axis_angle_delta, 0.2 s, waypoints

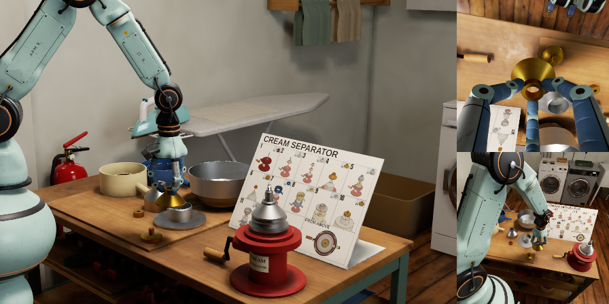R 353 -222 171, 1 1 -100, 34 94 1, 28, tips 0 -22 146, 19 11 146, -19 11 147. Base. Camera -715 -1511 721, 68 68 -26, 71 -71 0

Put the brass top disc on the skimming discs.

position: 0.8 -9.3 4.4; rotation: -0.94 0.33 -0.01 0.4; gripper: 1.4; thumb: 0.0 0.9 -0.4; index: -1.1 -0.6 -0.5; middle: 1.3 -0.8 -0.6
base: 0.0 0.1 0.0
